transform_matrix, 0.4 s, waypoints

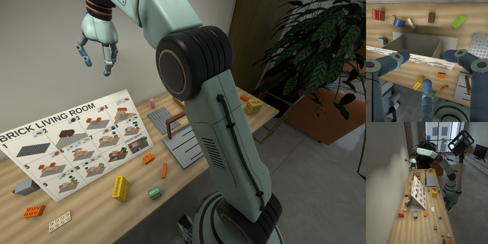R 573 124 1314, 17 33 -93, -43 -82 -37, 61, tips 0 -39 147, 33 19 147, -33 19 147. Base. Head -36 49. Camera 36 163 1529, 53 -39 -75, -59 -80 0
matrix: 0.885 -0.433 0.171 0.573 -0.465 -0.821 0.331 0.124 -0.003 -0.373 -0.928 1.314; gripper: 0.061; thumb: 0.000 -0.039 0.147; index: 0.033 0.019 0.147; middle: -0.033 0.019 0.147
base: 0.000 0.000 0.000
head: -0.636 0.850

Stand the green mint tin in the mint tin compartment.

matrix: 0.885 -0.433 0.171 0.572 -0.465 -0.821 0.331 0.125 -0.002 -0.373 -0.928 1.315; index: 0.034 0.019 0.147; middle: -0.033 0.020 0.147
base: -0.001 -0.018 0.000
head: -0.635 0.850
